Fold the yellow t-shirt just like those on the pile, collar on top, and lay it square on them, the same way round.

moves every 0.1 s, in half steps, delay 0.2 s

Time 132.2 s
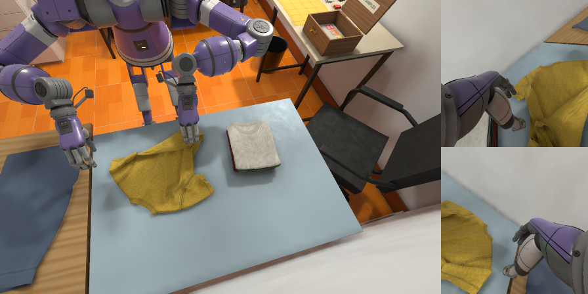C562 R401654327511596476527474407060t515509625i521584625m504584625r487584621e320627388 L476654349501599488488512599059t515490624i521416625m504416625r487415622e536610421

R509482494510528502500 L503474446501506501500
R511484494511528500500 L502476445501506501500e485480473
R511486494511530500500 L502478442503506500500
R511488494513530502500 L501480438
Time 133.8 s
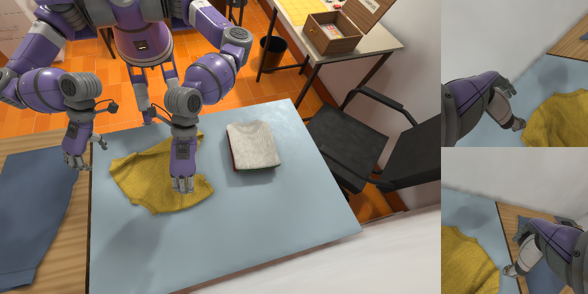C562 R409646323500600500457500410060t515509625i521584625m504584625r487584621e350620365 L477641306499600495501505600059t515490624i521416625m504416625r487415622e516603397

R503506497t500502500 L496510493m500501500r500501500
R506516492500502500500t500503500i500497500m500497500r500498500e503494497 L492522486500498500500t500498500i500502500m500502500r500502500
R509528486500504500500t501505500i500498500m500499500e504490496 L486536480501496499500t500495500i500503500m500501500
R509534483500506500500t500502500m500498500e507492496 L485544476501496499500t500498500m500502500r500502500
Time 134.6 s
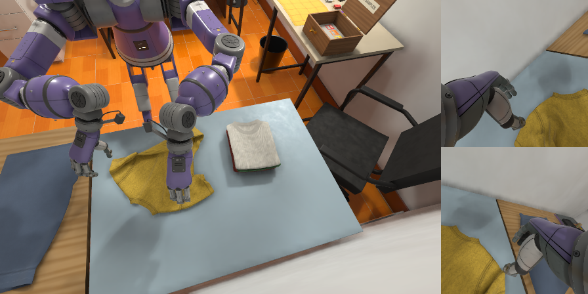C562 R411655319500600500454500411054t515513625i521582625m504582625r487581621e352620364 L473652299499600497498503600053t515487624i521419625m504418625r487419622e507608392

R507546490500506500500i500498500m500499500r500498500 L489552483503496500500i500502500m500502500r500502500
R506546489499506499500t500503500i500496500m500495500r500497500 L490550484501494501500t500498500i500501500r500503500
R506546492499506499500i500496500m500495500 L492552489500494500500t500494499i500504500m500502500
R503546494500506500500t500504500i500495500m500495500r500496500 L493552490501496499500t500496500i500504500m500505500r500504500
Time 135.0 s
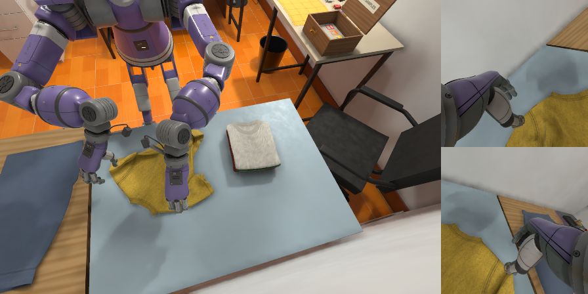C562 R413665316500600500450500414047t515517625i521578625m504580625r487577621e355624365 L470663295499600498494502600046t515483624i521423625m504421625r487423622e500613389

R503548497500504500500t500501500i500499500m500500501 L496550493503496500500i500504500m500505500
R503550497500504500500t500506499i500496499m500499500e508516503 L496552496501496501500t500498500i500501500m500501500
R501550499500504500500t500501500i500499500 L499554499500496500500t500499500i500501500m500502500
R500546497t500504499i500497499m500498499 L499552499t500498500i500501500m500501500
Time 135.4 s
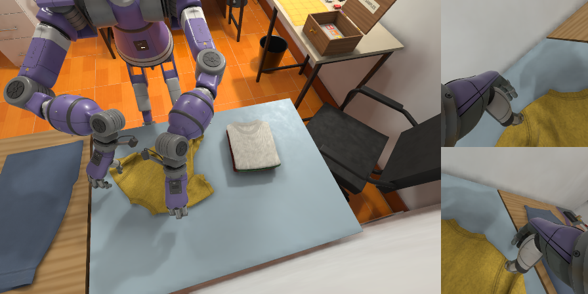C562 R414675315500600500446500416040t515520625i521574625m504575626r487574621e357629366 L469675293499600500490500600038t515479624i521427625m504426625r487426622e494619388

R500542500t500499500i500500501m500498500 L500544500t500494499i500504500m500503500
R499530501 L500528500t500501500i500501500m500501500
R500516500 L501516501i500499500
hold
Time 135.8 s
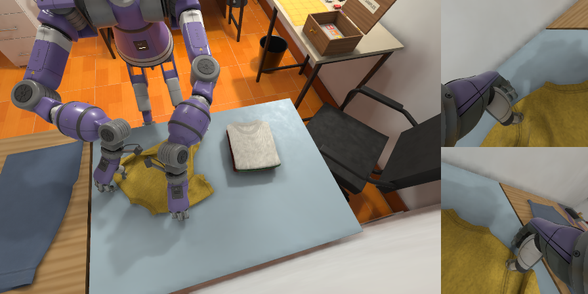C562 R414685315500600500445500416035t515523624i521572625m504573625r487573621e358632367 L469685293499600500489500599032t515475624i521429625m504428625r487427622e491623388

Lt500504501i500499500
Lt500505501
Rt500501500i500495499m500497500r500497500 Lt500501501i500502500m500503500r500504500
Rt500504500i500493499m500495500r500495500 Lt500498501i500504500m500505500r500506500
Rm500495500r500495500 Li500504500m500505500r500506500
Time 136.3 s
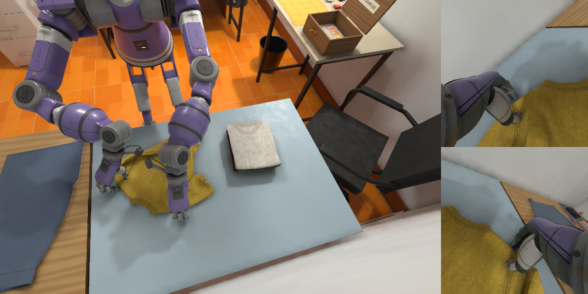C562 R414685315501600500445500416034t515522624i521571626m504572625r487573621e358633367 L469685293499600500489500599032t515475624i521428625m504429625r487428622e490623388

Ri500496500m500495500r500495500 Lt500497500i500504500m500505500r500506500
Rt500503500i500496500m500495500r500495500 L501508499t500496500i500504500m500505500r500506500
Rt500503500i500496500m500495500r500495500 Lt500496500i500504500m500505500r500506500
Rt500504500i500496500m500495500r500495500 Lt500496500i500504500m500505500r500506500
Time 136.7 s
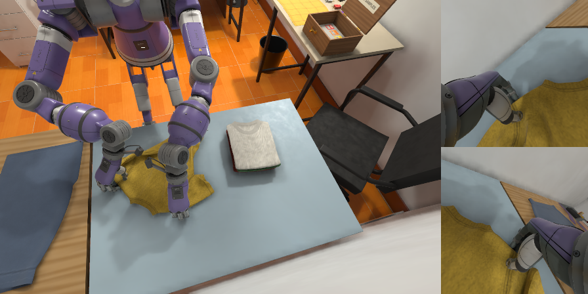C562 R414685315501600500445500416025t515525624i521564625m504565625r487566621e358633367 L469685293499600500489500599024t515474624i521433625m504435625r487436622e490623388

Rt500504500i500496500m500495500r500495500 Lt500495500i500504500m500505500r500506500
Rt500504500i500496500m500495500r500495500 Lt500495500i500504500m500505500r500506500
Rt500505500i500496500m500495500r500495500 Lt500495500i500505500m500505500r500506500
Rt500505500i500495500m500495500r500495500 Lt501494500i500505500m500505500r500506499
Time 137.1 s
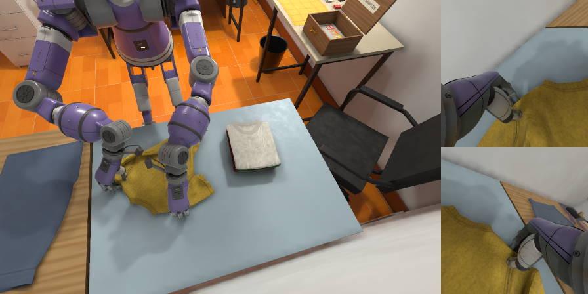C562 R414685315501600500445500416016t515528624i521559625m504559625r487560622e358633367 L469685293499600500489500599015t514470625i521438625m504441625r487443622e490623388

Rt500505500i500495500m500495500r500495500 Lt501494500i500505500m500505500r500506499
Rt500505500i500495500m500495500r500495500 Lt501493500i500505500m500506500r500506500
Rt500505500i500495500m500495500r500495500 Lt501497500i500505500m500506500
Rt500506500i500495500m500495500r500495500 Li500506500m500506499
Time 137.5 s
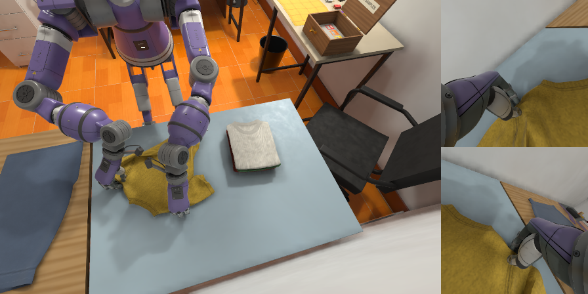C562 R414685315501600500445500416005t515533624i521554626m504553626r487553622e358633367 L469685293499600500489500599006t514466625i521444626m504447626r487451622e490623388

Rt500506500i500494499m500495500r500495500 Lt501499499i500506499m500505499
Rt500507499 Li500507498
Rt501507498i500495498 Lt501492498i500504499m500502499
Rt501512496i499493497m500496497 Lt501487497i500504498m500503498
